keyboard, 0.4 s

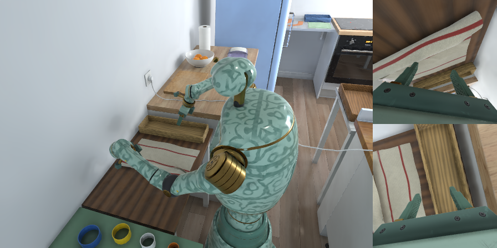R -71 810 1120, -35 93 13, 34 0 94, 72. L -280 867 891, 24 78 58, -58 -37 73, 81. Base. Camera 1754, -3 60 80, 100 5 0

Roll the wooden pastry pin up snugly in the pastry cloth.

R> a2 r5 w26 j1 L> d24 r3 s21 i9 q12 l20 z14
